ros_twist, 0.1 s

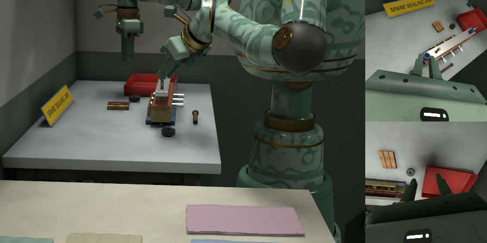R 448 -291 918, 1 -1 -100, 35 -94 1, 48. L 314 57 945, 51 -50 -71, -66 -75 5, 16. Base. Camera 249 1390 1202, 2 -96 -27, -100 -2 3

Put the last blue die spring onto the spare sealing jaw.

right_twist: {linear: {x: 0.000, y: 0.000, z: 0.000}, angular: {x: 0.00, y: 0.00, z: 0.00}}
right_gripper: {position: 0.048}
left_twist: {linear: {x: -0.022, y: -0.088, z: -0.036}, angular: {x: -0.02, y: -0.06, z: -0.08}}
left_gripper: {position: 0.000}
cmd_vel: {linear: {x: 0.000, y: 0.000}, angular: {z: 0.00}}
